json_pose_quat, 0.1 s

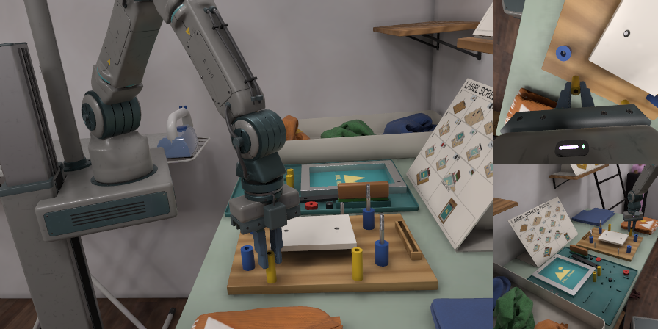R 306 -425 867, 0 0 -100, 98 21 0, 16. Base. Camera 148 -1045 1256, 20 93 -32, 96 -25 -10
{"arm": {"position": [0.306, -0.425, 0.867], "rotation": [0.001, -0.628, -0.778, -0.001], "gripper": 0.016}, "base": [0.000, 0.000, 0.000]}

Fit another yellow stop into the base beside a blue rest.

{"arm": {"gripper": 0.027}}
